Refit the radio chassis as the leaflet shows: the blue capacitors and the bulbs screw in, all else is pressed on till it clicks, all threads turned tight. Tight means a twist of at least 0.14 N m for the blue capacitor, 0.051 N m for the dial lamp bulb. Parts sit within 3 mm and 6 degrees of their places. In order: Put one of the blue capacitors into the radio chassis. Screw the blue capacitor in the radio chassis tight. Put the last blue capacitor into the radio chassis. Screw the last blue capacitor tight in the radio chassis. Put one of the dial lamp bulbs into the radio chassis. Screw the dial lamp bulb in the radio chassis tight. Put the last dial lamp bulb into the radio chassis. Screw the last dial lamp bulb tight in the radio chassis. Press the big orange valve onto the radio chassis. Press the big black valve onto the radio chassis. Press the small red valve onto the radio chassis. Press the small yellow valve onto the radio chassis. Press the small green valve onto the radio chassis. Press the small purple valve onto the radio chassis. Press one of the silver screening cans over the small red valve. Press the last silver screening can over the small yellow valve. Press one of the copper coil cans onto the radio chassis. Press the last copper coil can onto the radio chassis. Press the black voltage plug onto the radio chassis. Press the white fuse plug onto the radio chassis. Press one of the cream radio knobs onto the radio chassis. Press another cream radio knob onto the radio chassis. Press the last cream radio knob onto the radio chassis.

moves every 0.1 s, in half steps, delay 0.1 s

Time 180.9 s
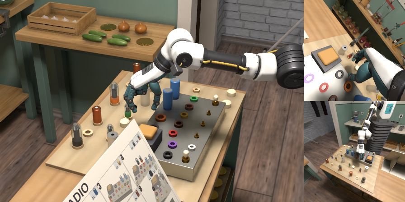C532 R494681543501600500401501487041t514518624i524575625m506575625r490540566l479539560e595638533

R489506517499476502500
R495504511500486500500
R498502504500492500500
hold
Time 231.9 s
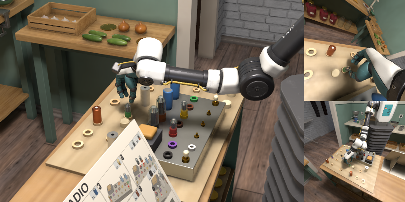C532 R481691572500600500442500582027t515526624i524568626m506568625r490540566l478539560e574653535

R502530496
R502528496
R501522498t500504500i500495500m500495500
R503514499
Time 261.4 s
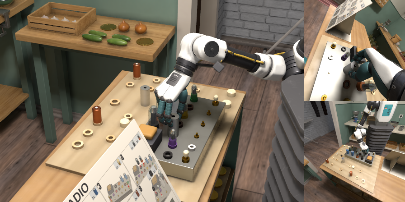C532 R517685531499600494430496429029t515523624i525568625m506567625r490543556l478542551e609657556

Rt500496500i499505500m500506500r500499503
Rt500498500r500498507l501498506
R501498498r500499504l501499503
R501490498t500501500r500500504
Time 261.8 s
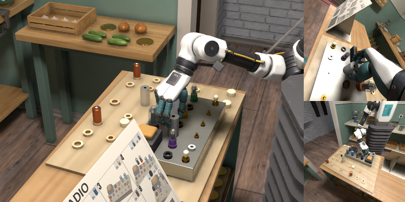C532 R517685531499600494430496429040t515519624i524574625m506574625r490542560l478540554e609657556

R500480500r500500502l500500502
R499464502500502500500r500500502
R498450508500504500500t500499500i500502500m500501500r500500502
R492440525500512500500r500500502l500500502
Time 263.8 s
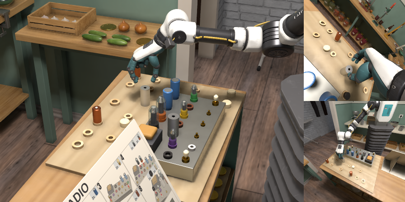C532 R494687593500600499400500507042t515519624i524576625m506575625r490540566l479539560e597642575

hold
hold
hold
R501504498
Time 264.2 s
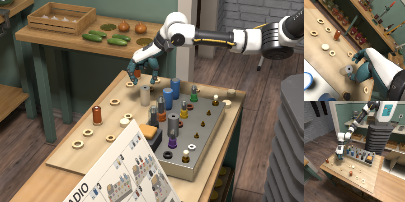C532 R494688593500600500400500508042t515519624i524576625m506575625r490540566l479539560e597643575

R501512498
R504522497
R504526497503500499500
R504530497
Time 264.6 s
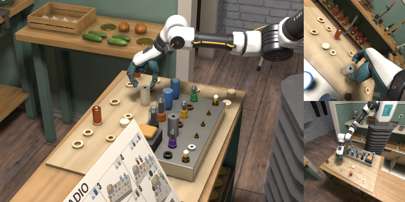C532 R494691593500600500400500508042t515519624i524576625m506575625r490540566l479539560e597644574

R501526498t500505500i500495500m500495500
R501518498
R501512498t500505500i500495500
Rt500504500i500495500m500495500
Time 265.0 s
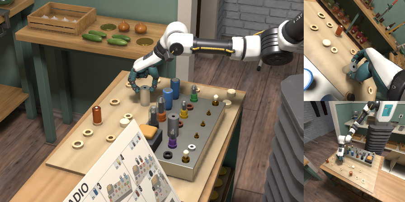C532 R495697593501600500400500508032t515523624i524571625m506570625r490540566l479539560e596646571

R501500498t500504500i500495500
Rt500504500i500495500m500495500
Rt500499500i499500500m500495500
Rt500504499i499498499m500499499
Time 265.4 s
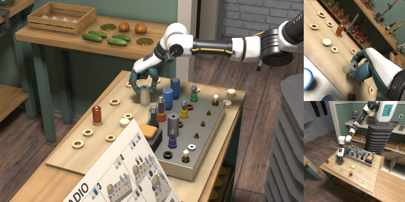C532 R495697593500600501400500508028t515524625i524567626m506566626r490540566l479539560e596646571

Rt501511498i499495499m500498499r500500498l500500498
Rt501518496i499492498m500496498r500500497
R501492498t501514497i499493499l501500497
R501484498i499492498m500494498r500500497
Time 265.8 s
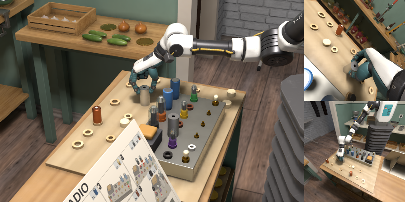C532 R495697593500600501400500508026t515526625i524568626m506566625r490540564l479539558e596646571

R501472498r500500497l501500497
R502458496t501513497i499491498r500500497
R503442495500502500500t501514496m500494498r500500497l500500498
R506428492500504500500r500500497l500500498
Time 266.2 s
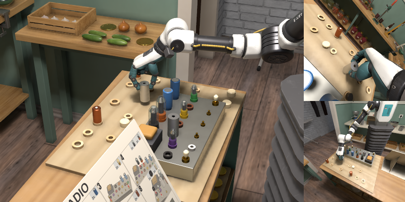C532 R495691593500600501400500508025t515526625i524567626m506566625r490540561l479539555e597645572

R515416483500510500500t501515496l500500498
R524408472500518500500m500493498r500501498l500501498
R536406456500528500500t501517495i499490497
R549412440500538500500m500492497r500501499l500501499
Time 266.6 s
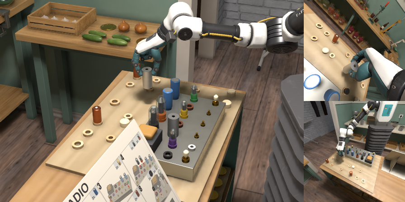C532 R499673589500600501402500519025t515526624i524567626m506566625r490541558l479540552e602639580

R560428423498548499500r499501499l500501499
R566448415498554499500
R568464411500556500500t502518495r499501499l500501499
R566476415501554498500
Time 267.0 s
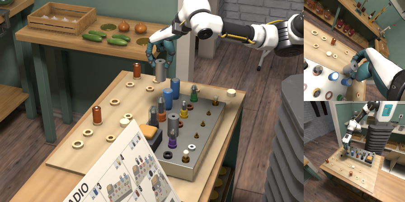C532 R510663576499600500412499547025t515526624i524566625m506566625r490541557l478541551e606642578

R562488419499552497500
R557500428499548497500r500502499
R550512438499540497500
R538524452500530496500
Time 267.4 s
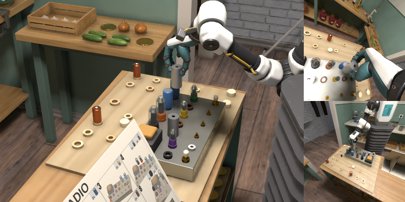C532 R522661562499600500433499574025t515526624i524566625m506566625r490543556l478542551e603660547

R525530468500518496500
R512528481501510498500
R505518491
R500508496
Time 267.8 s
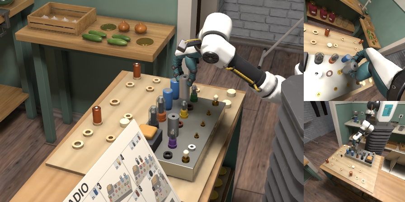C532 R526667556500600500442500581025t515526624i524566625m506566625r490543556l478542551e605664528

hold
hold
hold
R502504496t503521494i498489497m500491497
R504510497501500503500t504527491i497485496m499488495
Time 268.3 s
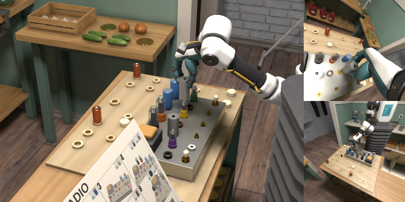C532 R526668556500600500442500581025t515526624i524566625m506566625r490543556l478542551e606664528

R504514497500500504500t504528490i497485495m499487495
R502516496502500505500t503529490i497484495
R502520496
R502528496
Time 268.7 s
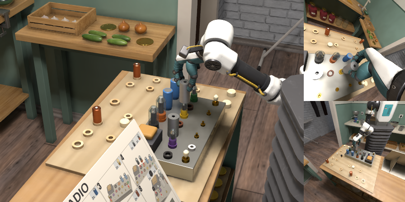C532 R527671556498600501442498581024t516526624i523567626m505565625r490543556l478542551e610665527

R499532497
R499534497
R499532497
R501528498
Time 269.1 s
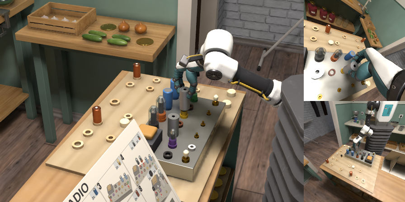C532 R527678556498600501442498581024t516526624i523567626m505565625r490543556l478542551e614665526

R501524498
R501518498
R499514497t501529490
R499512497
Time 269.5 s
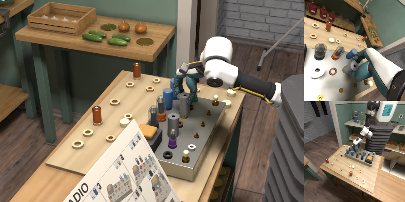C532 R527682556498600501442498581024t516526624i523567626m505565625r490543556l478542551e616665526

R499514497
R499518497
R499522497
R499526497
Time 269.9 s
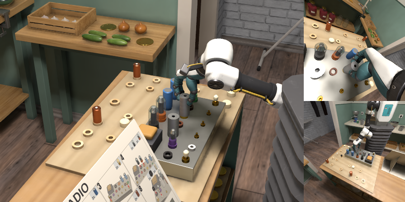C532 R527683556496600502442497581024t515527624i523566625m505565625r490543556l478542551e617665527

R499530497
R499532497
R499520497
R502524496
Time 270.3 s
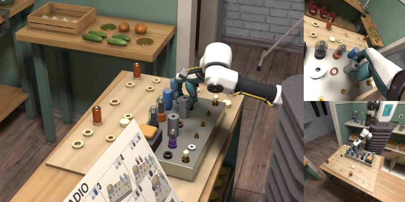C532 R526686556497600501442497581024t515526624i523565625m505564624r490543556l478542551e618665526

hold
R502522501
hold
hold
hold
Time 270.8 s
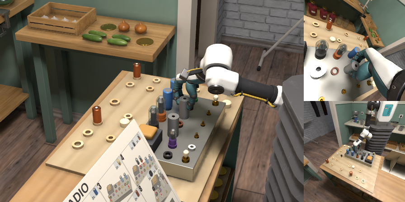C532 R526687556496600502442496581024t515526624i524565625m505564624r490543556l478542551e618665526

R502512501
R502506501
R500500500
R501494498
R501492498
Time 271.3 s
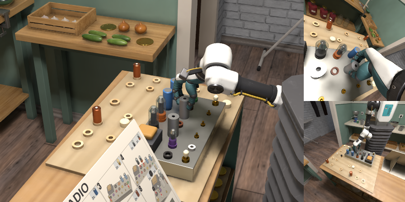C532 R527686556497600501442497581024t515526624i524565625m505564624r490543556l478542551e618665526

R500490500
hold
hold
R503492499
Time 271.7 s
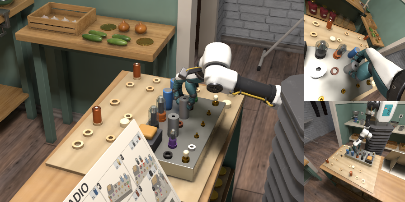C532 R527686556498600501442498581024t515526625i524565625m505564624r490543556l478542551e617665526

R503494499t502523493i499490497m501491497
Rt501508498i500496499m500497499
R500494500t500499500i500501500m500501500
Rt499497500i499503500m499503500
Rt499495500i499505500m500505500
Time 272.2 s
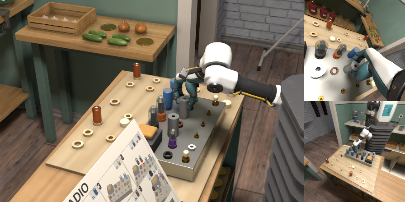C532 R527686556497600501442498581027t515524625i524567625m505565625r490543556l478542551e618665526

Rt500494499i499508500m500508500r500498504l500498504
Rt500496499i500505500m501506500r500499503l500499503
Rt500499500r500498507l501498506
R499496497r500499504l501500503
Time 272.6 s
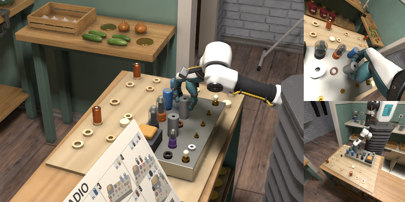C532 R527686556497600501442498581040t515518624i524574625m506573625r490542560l478540554e617665526

R499488497r500500504l500500503
R499478497t500501500r500500502l500500502
R496460498r500500502
R487446500t500502500r500499503l501499502
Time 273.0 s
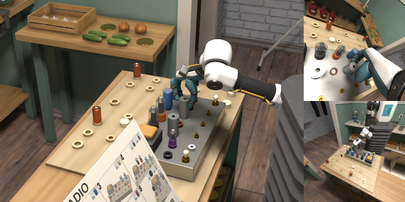C532 R527683556497600501442498581039t515519624i524574625m506573625r490541564l478540558e617665526

R462438503t501508499i500497500m500498500r500499501
R435442505t500501500i500499500m500501500r500499501
R405458510499500497500t501509498i500495499m500496499r500500499l500500499
R386476511t500498500i500499500m500499500r500500501l500500501
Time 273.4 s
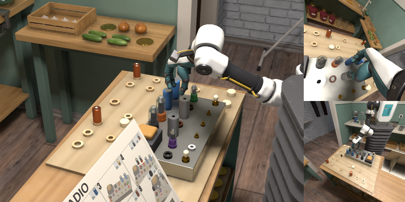C532 R516672557498600501442498581033t515524624i524571625m506573625r490540565l479539559e600664528

R376494513i500501500
R375506512500500500500r500500501l500500501
R378516514
R378520514500500500500
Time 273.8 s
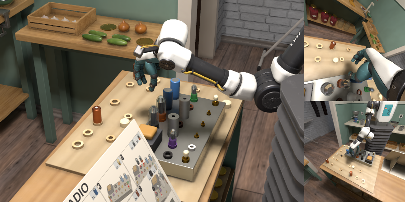C532 R494672560500600500442500581034t515522624i524572625m506571625r490540566l478539560e583659529

R381526513
R384530512i500499500
R395538511
R408540509502500501500
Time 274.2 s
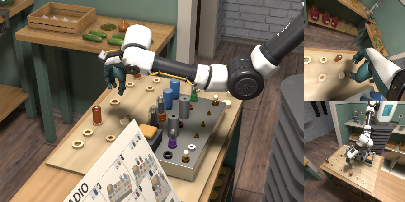C532 R471678562501600500442501581035t515522624i524572625m506571625r490540566l478539560e565648528

R429544506
R452542502
R475536501
R490526497
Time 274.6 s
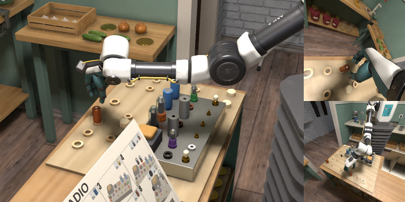C532 R457687564501600500442500581034t515522624i524571625m506571625r490540566l478539560e550635527

R499512497499500502500
R502504496
hold
hold
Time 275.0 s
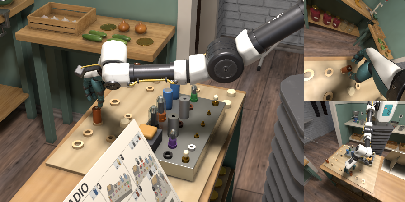C532 R457689564501600500442501581034t515522624i524571625m506571625r490540566l478539560e550634527

hold
R503504499
R503512499
R504522500502500501500
R504526497
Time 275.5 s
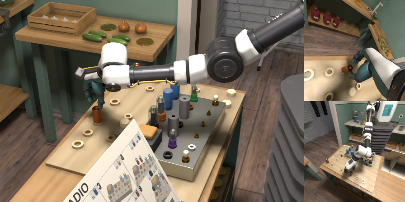C532 R457692564500600500442500581034t515522624i524571625m506571625r490540566l478539560e550634527

R504528497
R504526497499500502500t500504500i500496500m500496500
R503518499
R503512499i500496500m500496500
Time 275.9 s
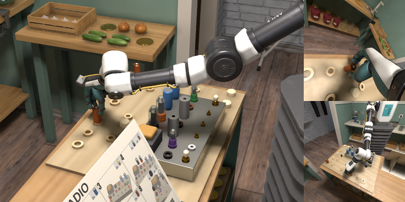C532 R457697564500600500442500581031t515524624i524569625m506569625r490540566l478539560e549633527

R501504498t500503500i500496500m500496500
R504500497t500503500i500496500m500496500
Rt500503500i500496500m500496500
Rt500498500i500501500m500496500
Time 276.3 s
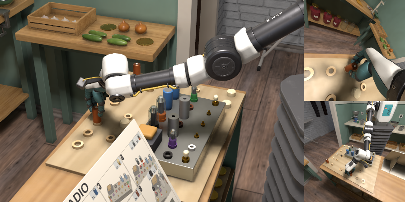C532 R457699564500600500442500581023t515526624i524565625m506564625r490540566l478539560e549633527

Rt500501500i500499500m501500500
Rt500508498i499496499m500498499r500500499l501500499
Rt501515496i499493498m500496498r500500497l501500497
Rt501513497
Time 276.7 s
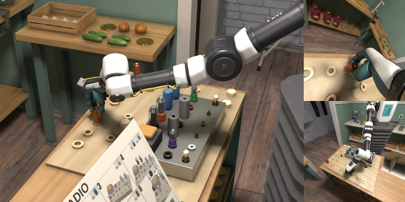C532 R457699564500600500442500581021t515527624i524564625m506564625r490540565l479539559e549633527

Rm500495498r500500497l501500497
Ri499493498r500500497l501500497
Rt501512497
R504494500r500500497l500500498
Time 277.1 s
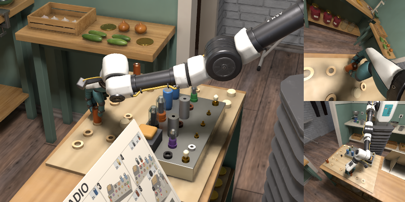C532 R457699564500600500442500581021t515528624i524564625m506563625r490540562l479539556e549633527

Rm500494498r500500497l500500498
R503496499t501513497l500500498
Rr500501497l500501498
R502490496t501514497
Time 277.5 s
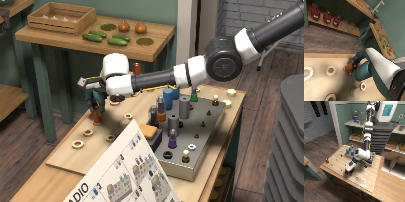C532 R457699564500600500442500581021t515528624i524564625m507563625r490540559l479539553e549633527

R504482497i499492498l500501499
R505472498t502514496m499493497r500501499l500501499
R509458500t502515496
R522448500r499501499l500501499
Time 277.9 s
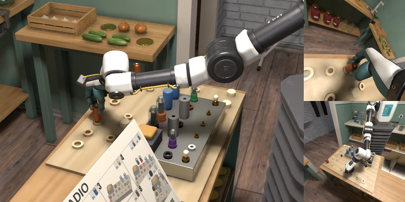C532 R457695564500600500442500581020t515528624i524564625m506563625r490541557l478541551e551635527

R540440500r499502499
R561440500t502516495i498491497
R578438502
R591440502
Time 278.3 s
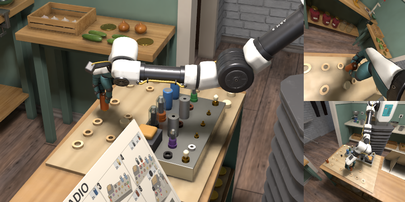C532 R465685565499600500442499581020t516528624i524564625m506563625r490543556l478541551e558643528

R601440505
R606444503
R611446503
R614450502
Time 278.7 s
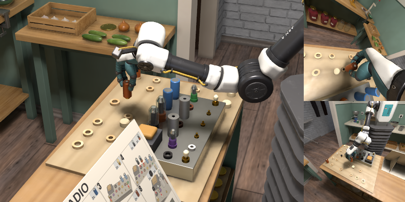C532 R487673566499600500442499581020t516528624i523564625m506563625r490543556l478541551e576655533

R615452503
R615460503
R617468504
R617484504
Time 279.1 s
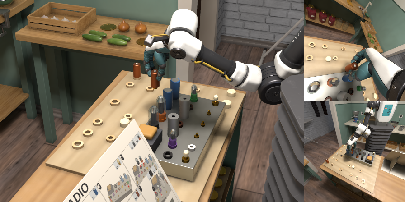C532 R510666567499600500442499581020t516528624i523564625m506563625r490543556l478541551e593660541

R611506503
R596528502t501515496
R572548501
R545556501
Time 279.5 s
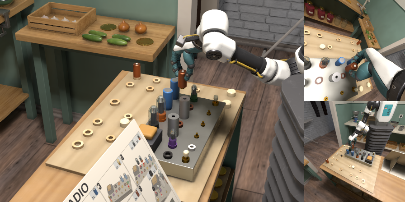C532 R527669568499600500442499581020t516528624i523564625m506563625r490543556l478541551e610660550

R523556498
R508546497
R502534496
R499518497
